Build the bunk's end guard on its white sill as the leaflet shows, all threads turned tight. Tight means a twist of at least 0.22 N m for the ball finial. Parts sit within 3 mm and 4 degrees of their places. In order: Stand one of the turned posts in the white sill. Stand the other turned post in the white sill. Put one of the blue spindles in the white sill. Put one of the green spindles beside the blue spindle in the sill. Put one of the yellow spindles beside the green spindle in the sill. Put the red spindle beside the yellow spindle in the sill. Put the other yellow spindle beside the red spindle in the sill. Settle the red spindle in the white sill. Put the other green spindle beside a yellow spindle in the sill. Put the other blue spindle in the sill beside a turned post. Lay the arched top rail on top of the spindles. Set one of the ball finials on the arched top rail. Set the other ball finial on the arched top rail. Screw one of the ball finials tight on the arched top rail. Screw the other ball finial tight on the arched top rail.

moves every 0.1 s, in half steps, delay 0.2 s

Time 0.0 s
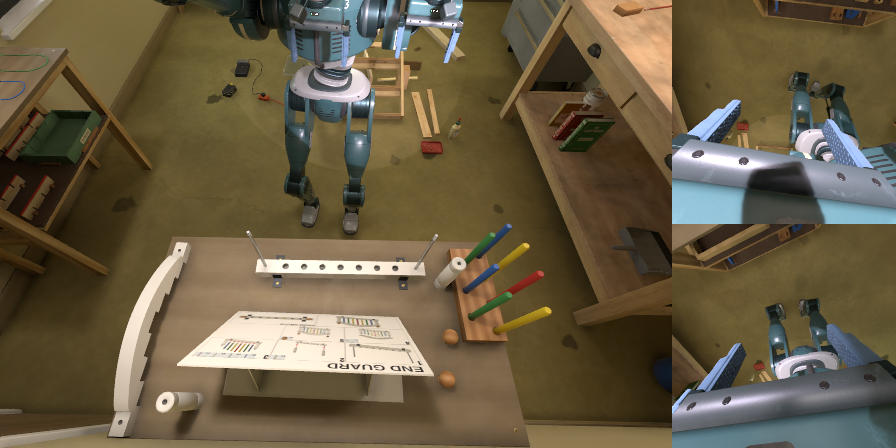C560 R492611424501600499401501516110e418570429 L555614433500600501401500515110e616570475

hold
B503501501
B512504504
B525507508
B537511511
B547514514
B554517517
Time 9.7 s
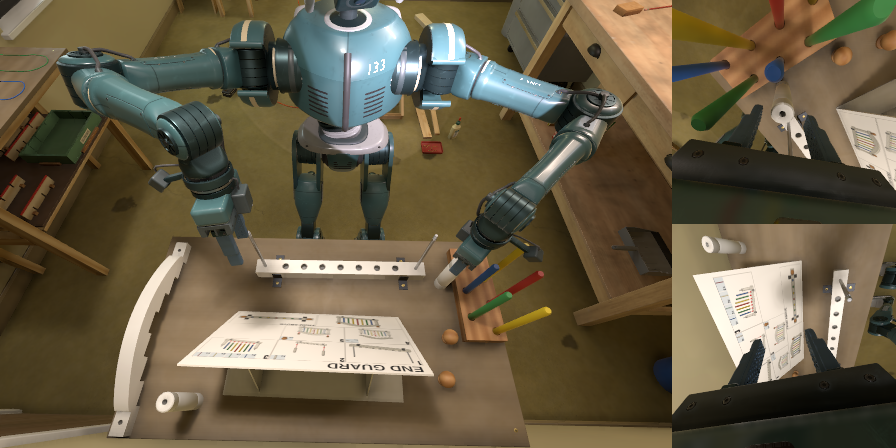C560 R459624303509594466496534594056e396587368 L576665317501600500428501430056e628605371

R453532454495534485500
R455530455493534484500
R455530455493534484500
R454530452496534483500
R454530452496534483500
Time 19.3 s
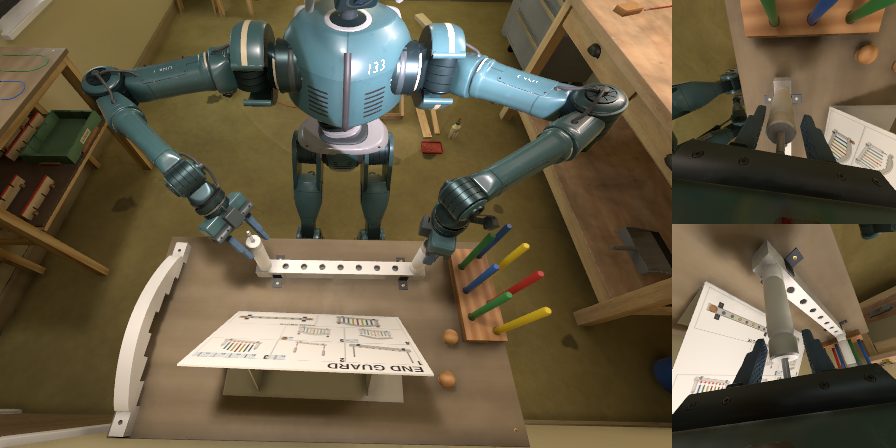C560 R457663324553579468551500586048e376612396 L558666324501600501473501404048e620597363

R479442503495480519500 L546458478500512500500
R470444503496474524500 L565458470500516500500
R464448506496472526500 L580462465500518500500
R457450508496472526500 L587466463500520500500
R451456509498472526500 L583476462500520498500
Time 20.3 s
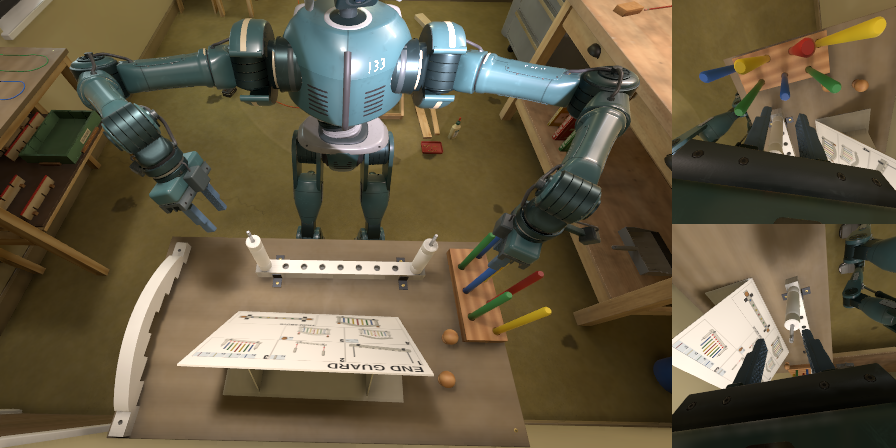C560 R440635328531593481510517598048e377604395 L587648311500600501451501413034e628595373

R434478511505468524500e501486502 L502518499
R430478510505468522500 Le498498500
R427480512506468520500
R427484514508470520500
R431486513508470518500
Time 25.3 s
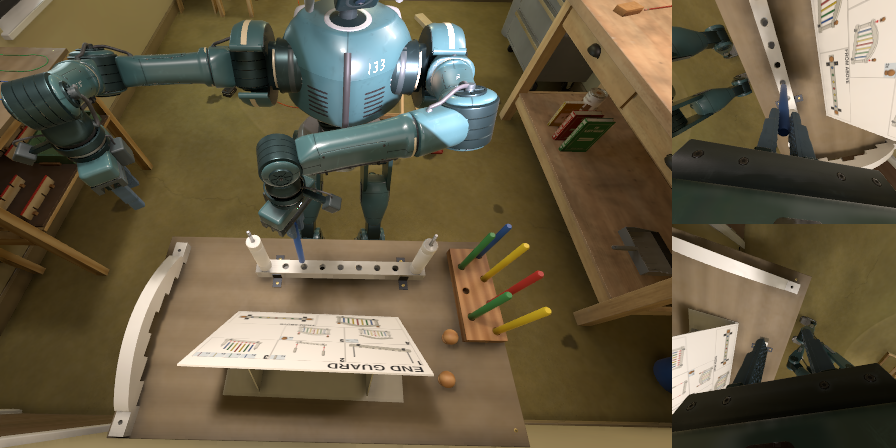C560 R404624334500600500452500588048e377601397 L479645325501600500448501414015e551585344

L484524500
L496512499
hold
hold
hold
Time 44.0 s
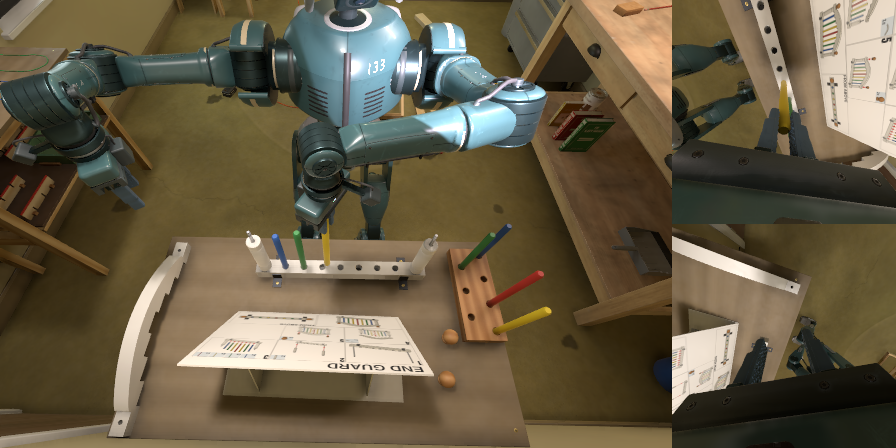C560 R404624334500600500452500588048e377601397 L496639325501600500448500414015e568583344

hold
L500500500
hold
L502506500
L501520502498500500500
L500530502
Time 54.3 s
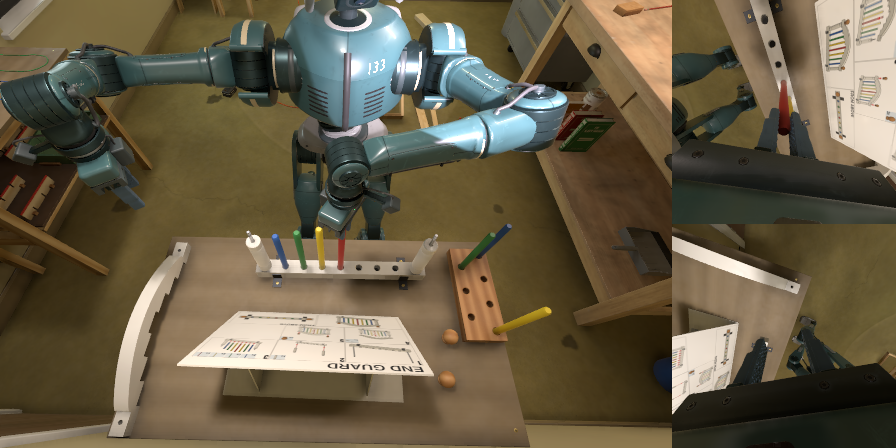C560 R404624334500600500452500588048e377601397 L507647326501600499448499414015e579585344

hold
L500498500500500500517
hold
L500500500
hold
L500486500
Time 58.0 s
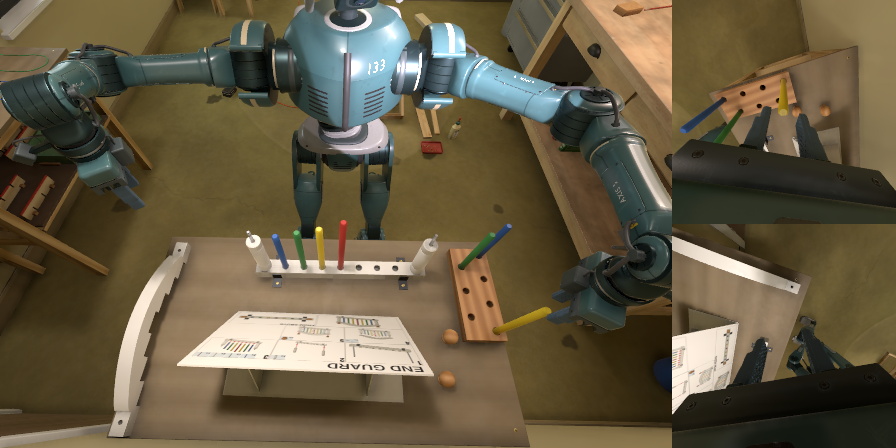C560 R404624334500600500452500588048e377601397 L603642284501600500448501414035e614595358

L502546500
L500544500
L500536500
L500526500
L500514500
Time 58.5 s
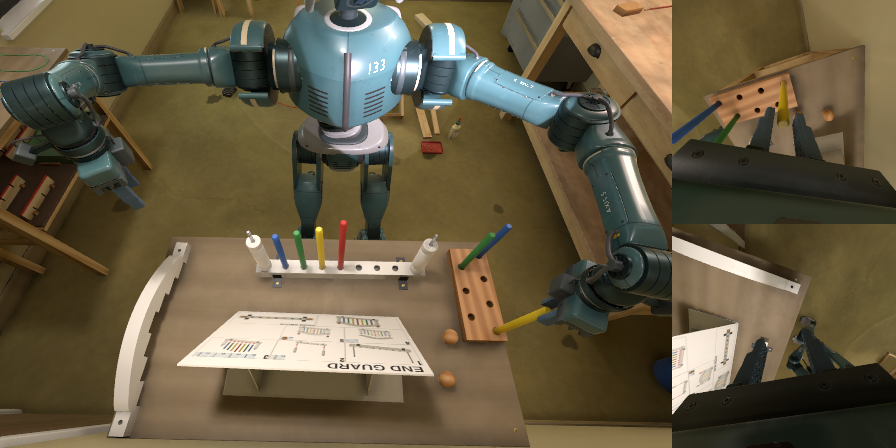C560 R404624334500600500452500588048e377601397 L603651284501600500448501414026e615598358

hold
hold
L500500500500498500474
hold
L500500500500500500500
hold
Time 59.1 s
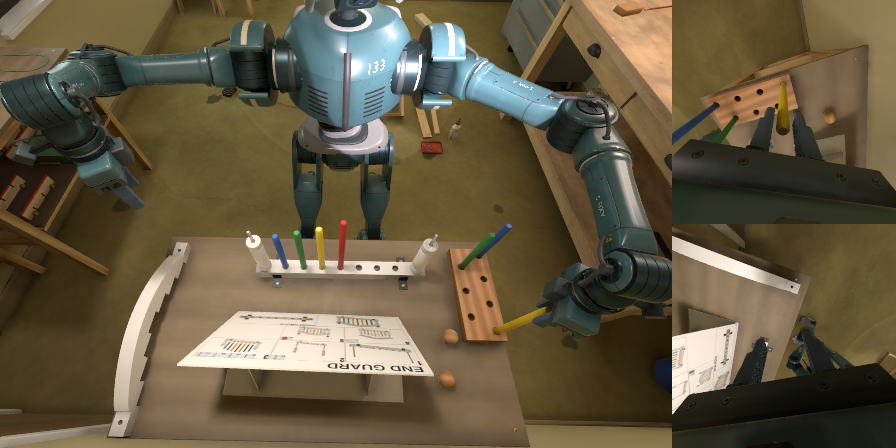C560 R404624334500600500452500588048e377601397 L603654284501600500449501414024e615600358

L500496500
L500472500
L498444501
L484430509
L467432517
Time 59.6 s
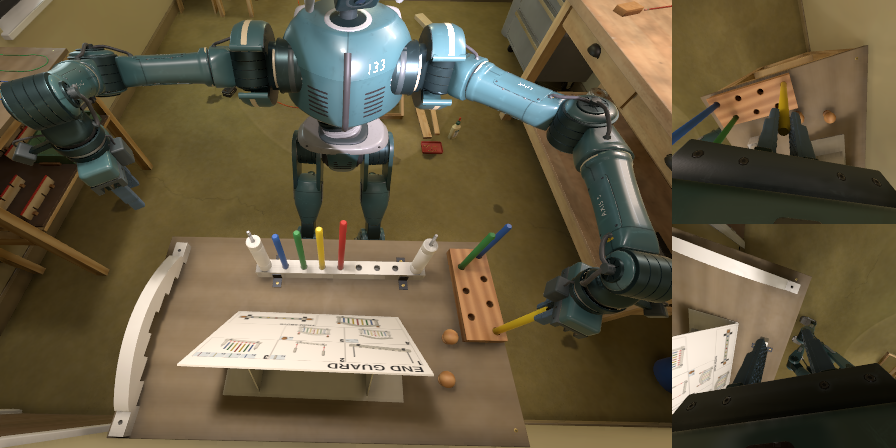C560 R404624334500600500452500588048e377601397 L603652284501600500449501414015e615599358

L442440528
L421450539e504470511
L407458546e500472508
L405462548e495474505
L403468547
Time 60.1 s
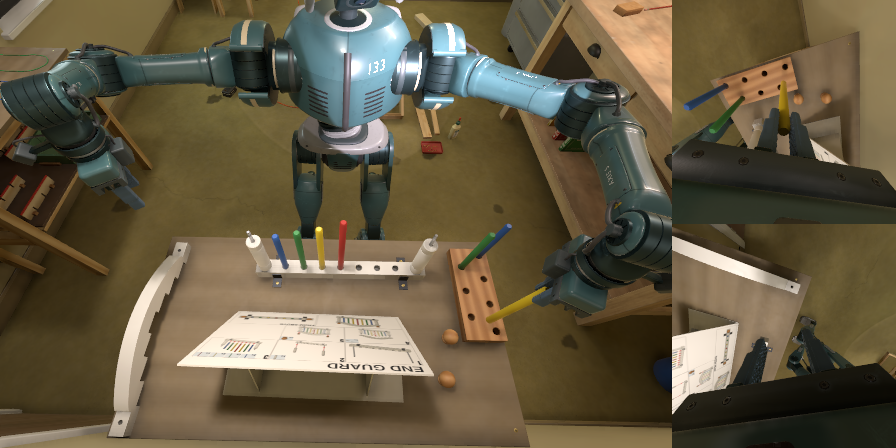C560 R404624334500600500452500588048e377601397 L592636289501600500449501414015e615592360

L400474549
L398482550
L398490550
L398502550
L398510548e467486482
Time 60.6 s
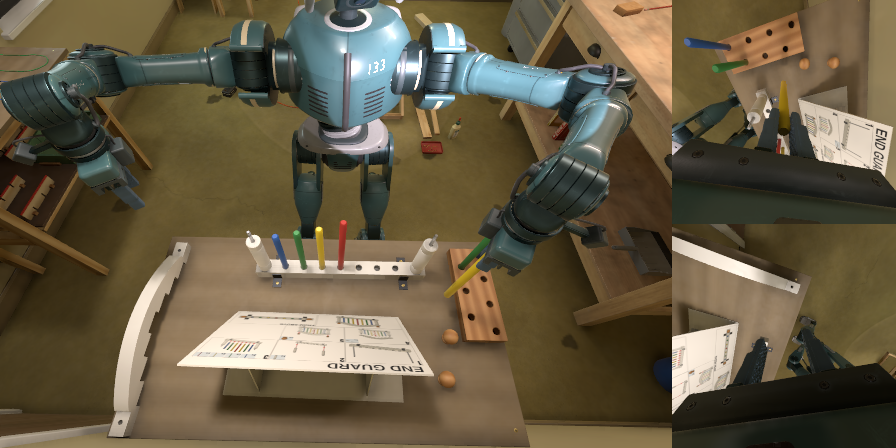C560 R404624334500600500452500588048e377601397 L566628302501600500449501414015e612586360

L400518549e462486479
L400524549
L402530549500500502500
L405532548
L416532542
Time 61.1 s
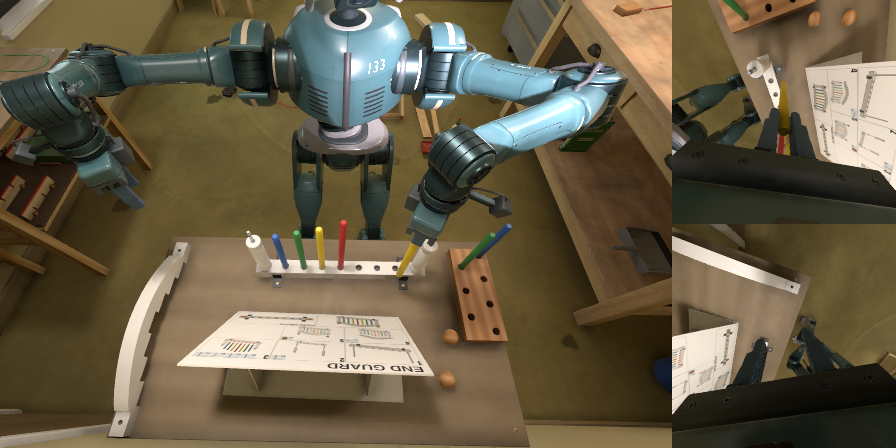C560 R404624334500600500452500588048e377601397 L540631315501600500449501414015e603583354

L433530534
L458530521
L479528511
L493518503498500500500
hold
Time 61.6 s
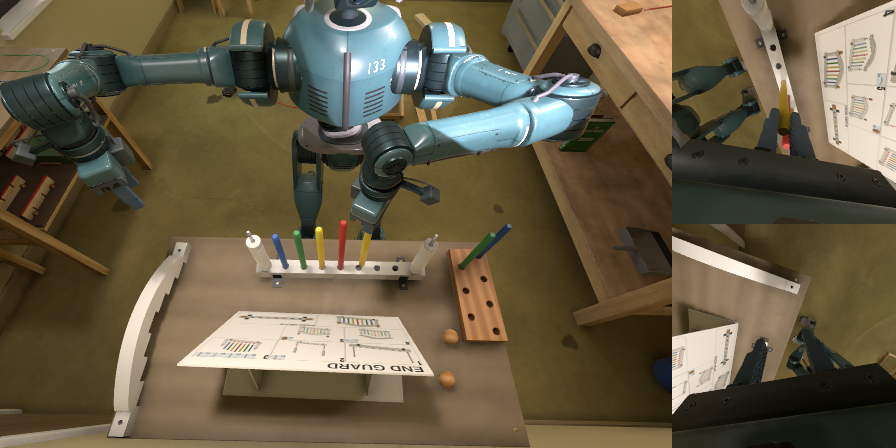C560 R404624334500600500452500588048e377601397 L520639325501600500449500414015e591584348

L500500500
hold
L500502500
L500514500
L500526500e500506498
L500532500e500508498
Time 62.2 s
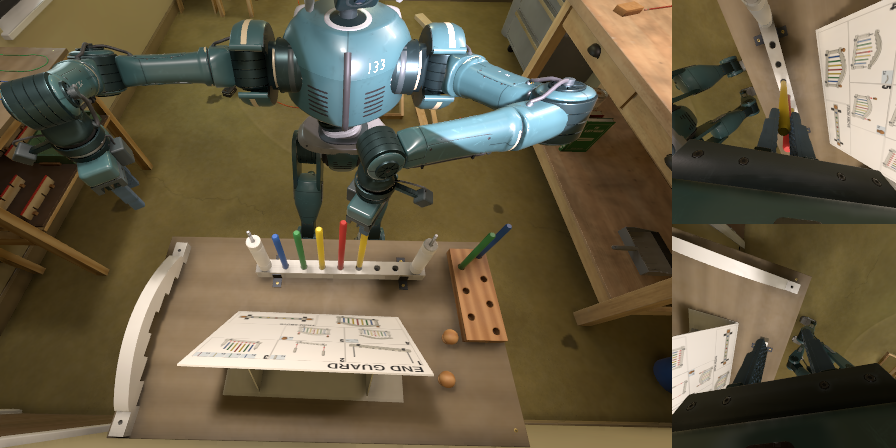C560 R404624334500600500452500588048e377601397 L519642326501600499449499414015e591585348

L500530500
L500526500
L500522498
L500514498
hold
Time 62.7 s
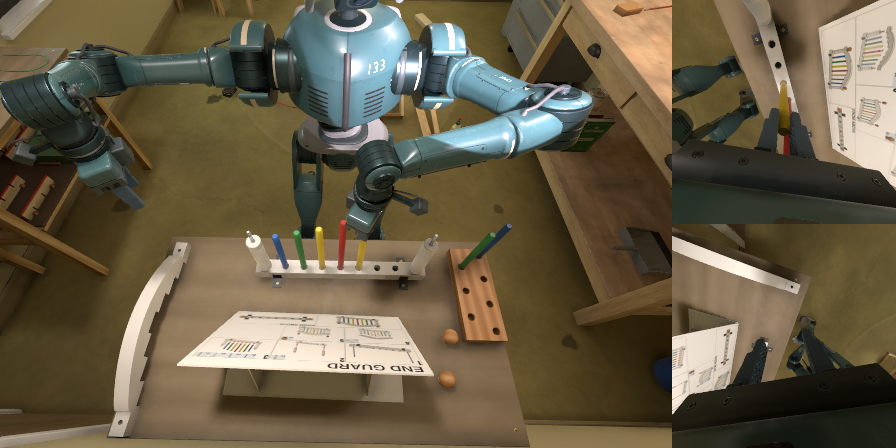C560 R404624334500600500452500588048e377601397 L519649326501600499449499414015e591587347

L500500500
hold
L500500500500500500517
hold
hold
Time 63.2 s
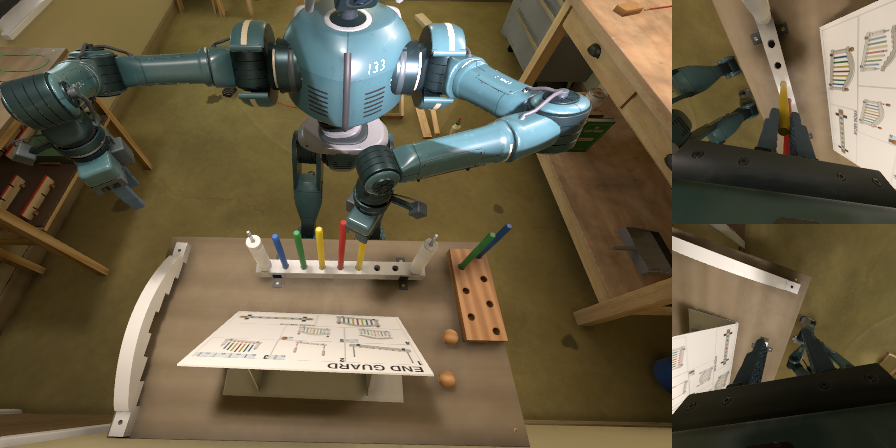C560 R404624334500600500452500588048e377601397 L519651326501600499449500414016e591588347

hold
L500496500
L500476500
L500452500
L500438502
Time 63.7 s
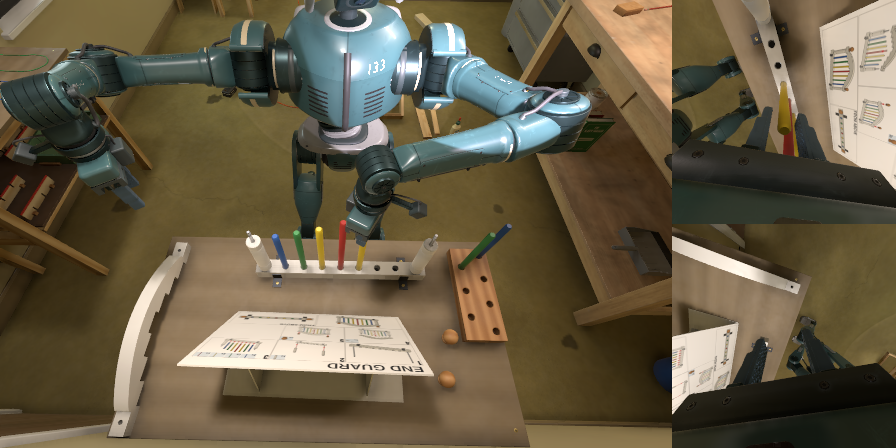C560 R404624334500600500452500588048e377601397 L519650326501600499449500414032e591588347

L495436503500500500504
L487450503
L474464504
L459474509
L448476510
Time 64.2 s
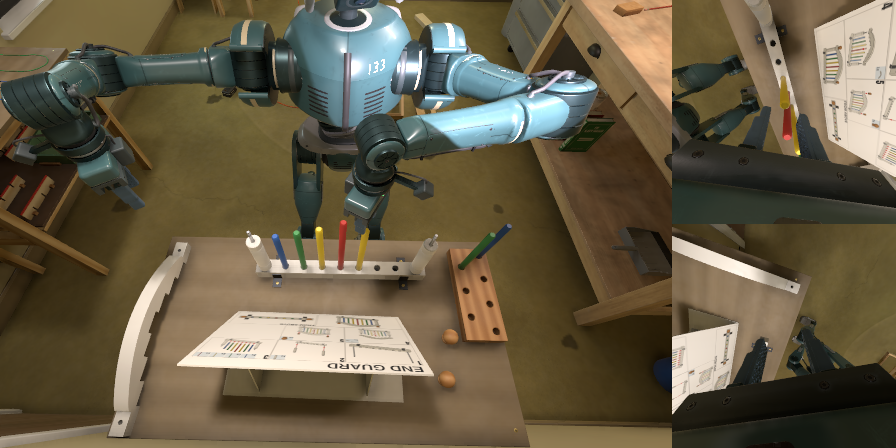C560 R404624334500600500452500588048e377601397 L517636326501600499449500414036e589582348

L456488510
L471502508e476492498
L487516503
L496522501
L500516500
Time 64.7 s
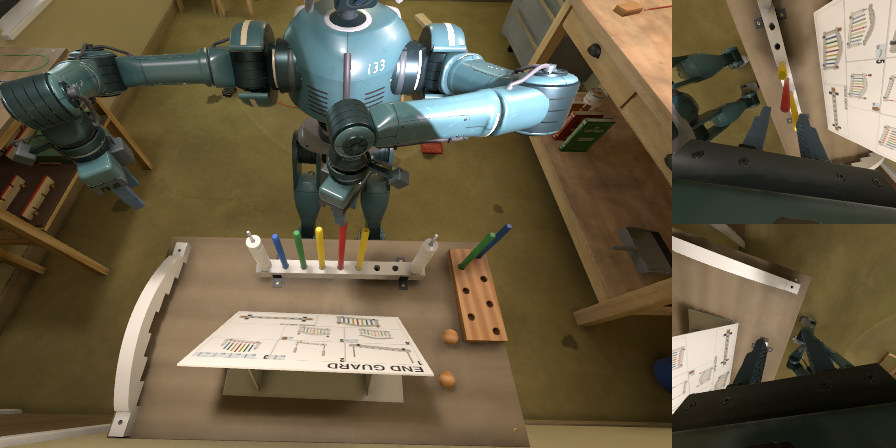C560 R404624334500600500452500588048e377601397 L507633328501600499449500414036e580579347

L500506500
hold
hold
hold
L500516500
L500534500
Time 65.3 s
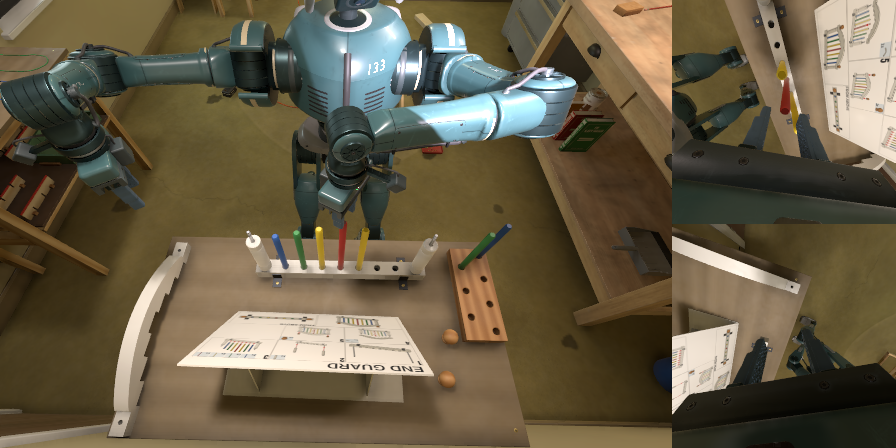C560 R404624334500600500452500588048e377601397 L507635328501600499449499414036e580580347

L500544498
L500542498
L500536500
L500528500
L500516500
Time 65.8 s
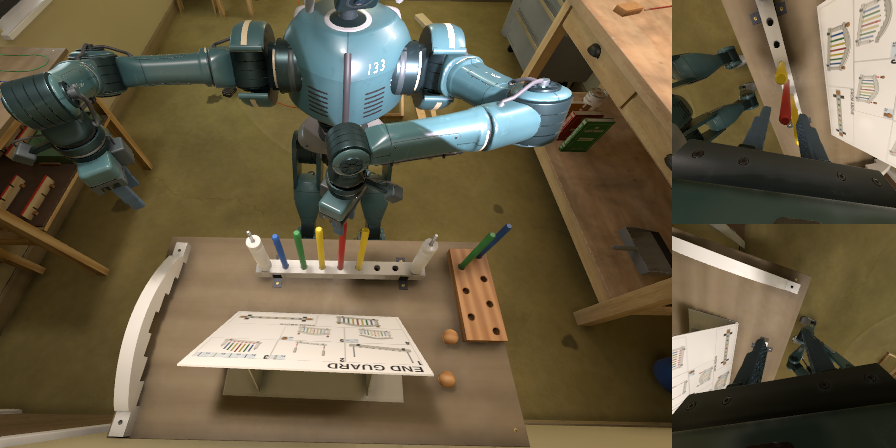C560 R404624334500600500452500588048e377601397 L507643328501600499449500414036e580584345

hold
hold
L500498500500500500464
hold
hold
L500500500
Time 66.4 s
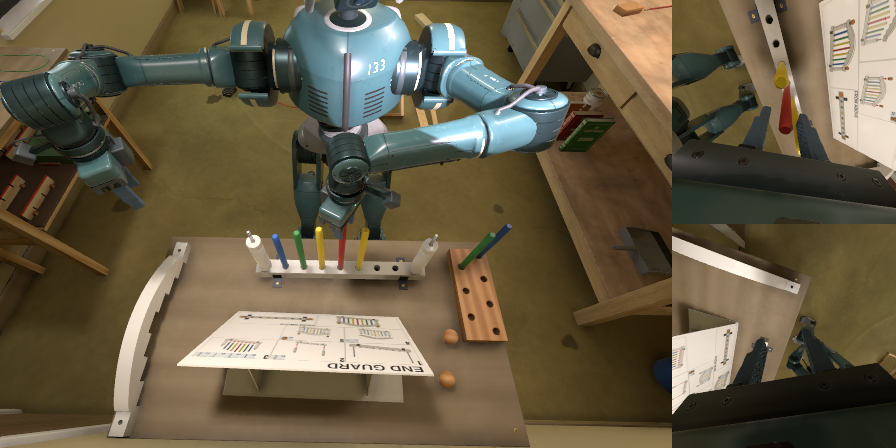C560 R404624334500600500452500588048e377601397 L507647328501600499449500414035e580586344

hold
hold
hold
L500500498
L499500494
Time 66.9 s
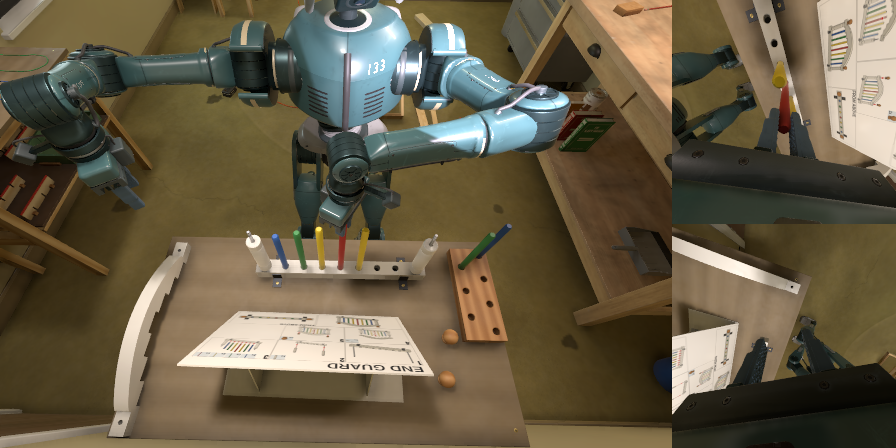C560 R404624334500600500452500588048e377601397 L507647328500600498449498414015e580586344

L500500490
L500500492
L499500494
hold
hold
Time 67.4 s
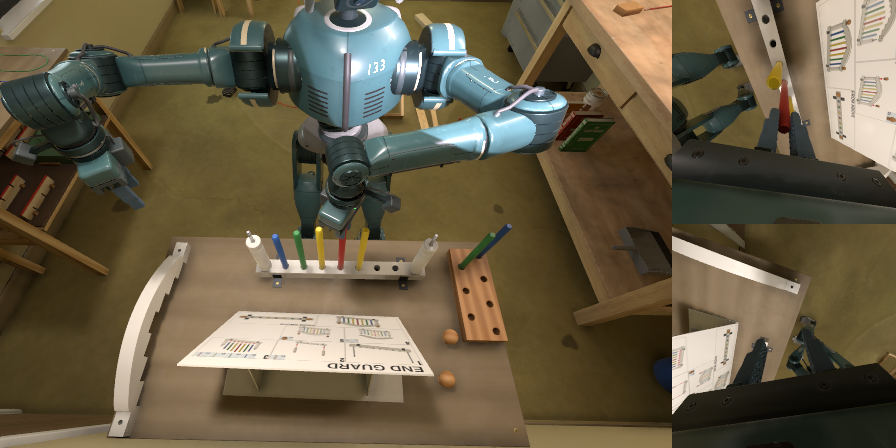C560 R404624334500600500452500588048e377601397 L507647326501600499449500414015e579586344

hold
L500500500500500500517
hold
hold
hold
hold
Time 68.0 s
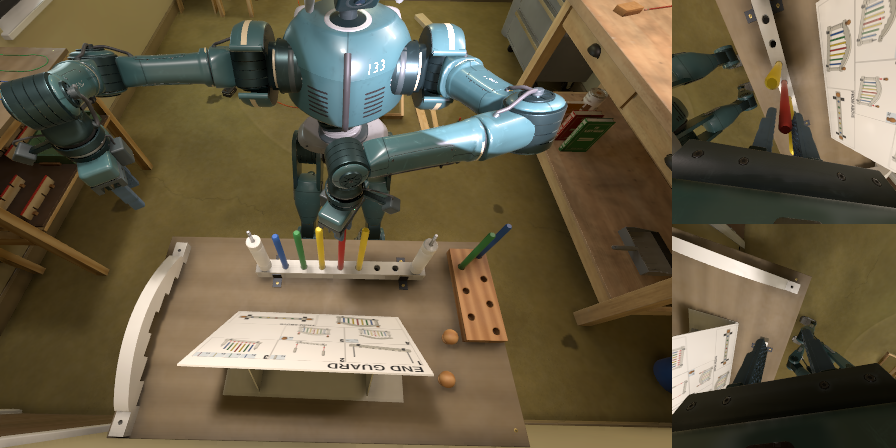C560 R404624334500600500452500588048e377601397 L507647326501600500449500414026e579586344

hold
L500486500
L500462500
L504440501
L512432501
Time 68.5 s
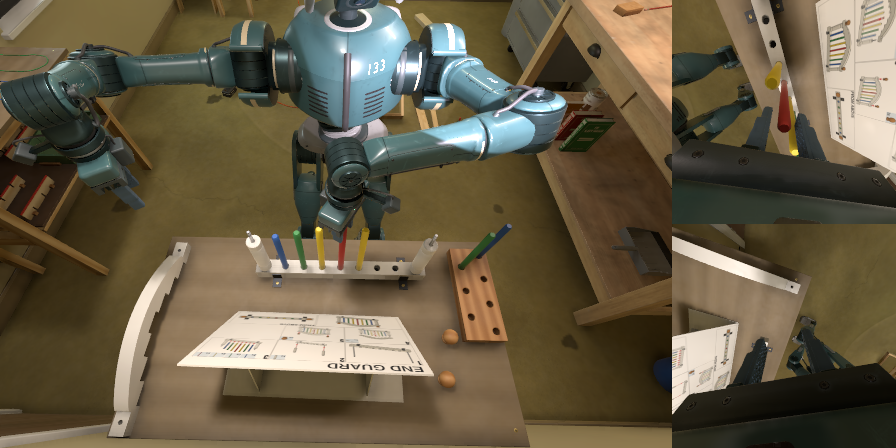C560 R404624334500600500452500588048e377601397 L507646326501600499449500414032e579586344

L533442501500500500503e527470517
L557464501e551480520
L582478501
L597486500
L605488500
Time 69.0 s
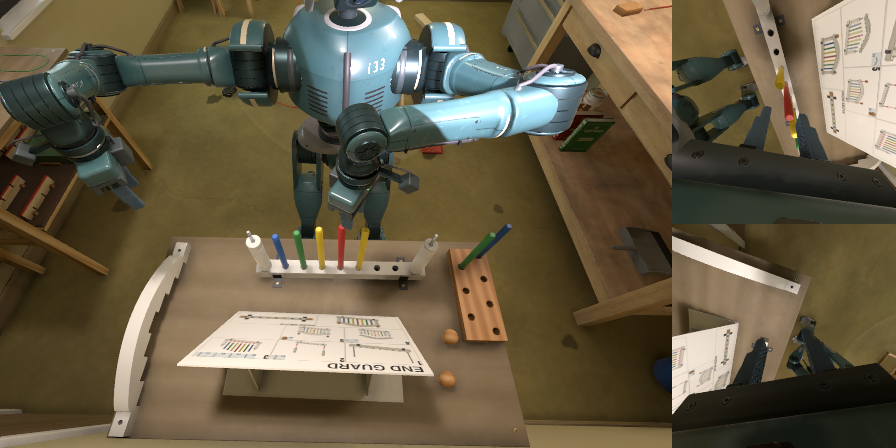C560 R404624334500600500452500588048e377601397 L513632326501600499449500414035e585579348

L609492501
L609496501
L607500500e578516551
L607508500e574518554
L607516500
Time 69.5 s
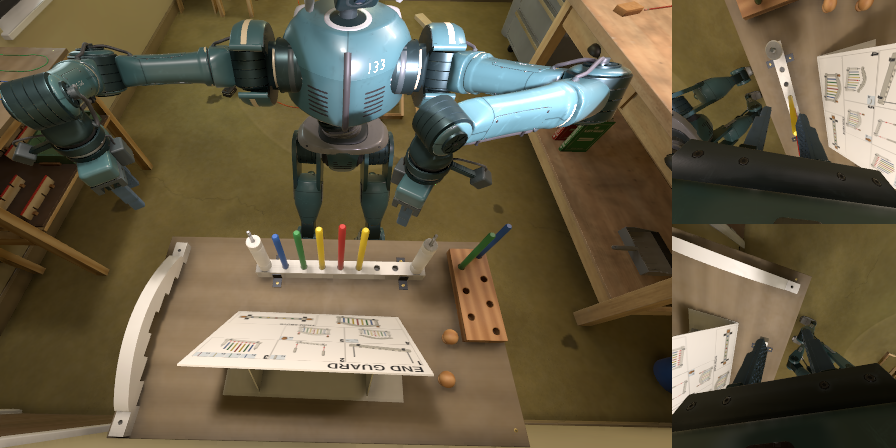C560 R404624334500600500452500588048e377601397 L540629326500600499449499414035e608583358

L607524500500500498500
L604530502
L600534501
L598538500
L588538500
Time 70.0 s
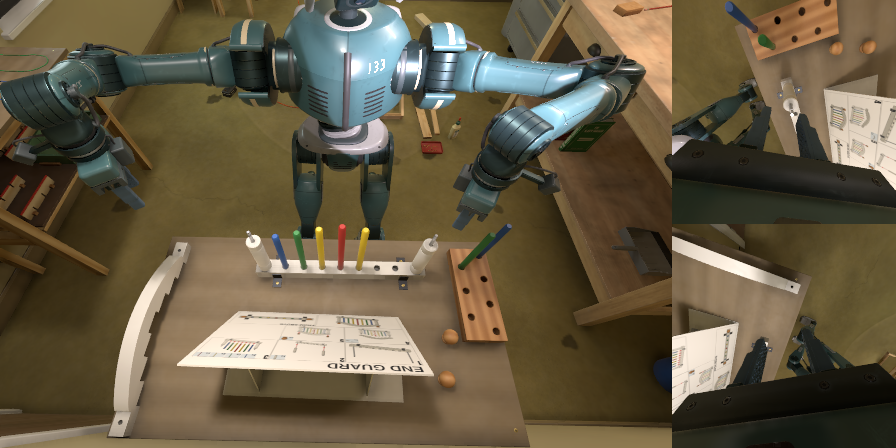C560 R404624334500600500452500588048e377601397 L568634326501600500449500414035e626590372

L571536502
L549534501
L527534500e508508516
L511526498
hold
